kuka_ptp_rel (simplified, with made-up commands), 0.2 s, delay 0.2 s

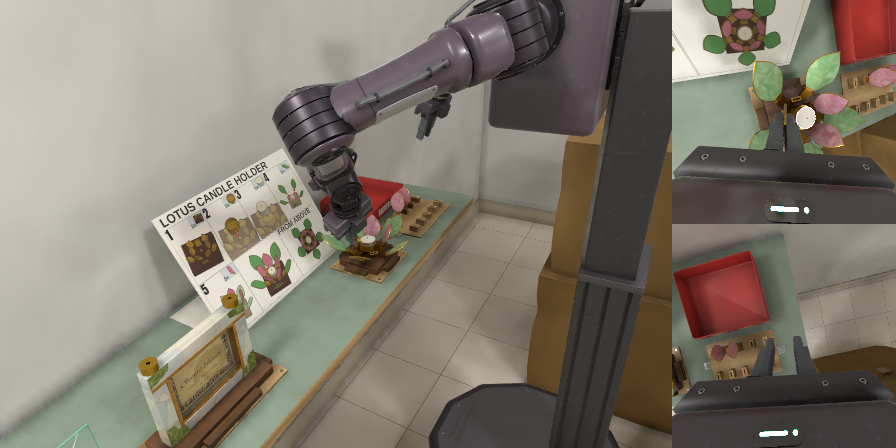R joints 74 78 -94 116 -58 -25 -50, 452 -339 202, 34 -5 -94, -15 -99 -1, 24. L joints 69 52 -110 105 -28 -13 -65, 435 114 99, 22 -42 -88, -30 -89 34, 2. Torso joints 878. Base. Camera -143 982 713, 51 -71 -48, -84 -54 -9

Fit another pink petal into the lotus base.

L: PTP_REL {A1 -0.60, A2 -0.64, A3 -0.10, A4 -0.87, A5 0.59, A6 0.00, A7 -0.31}
L: GRIP(0.3)
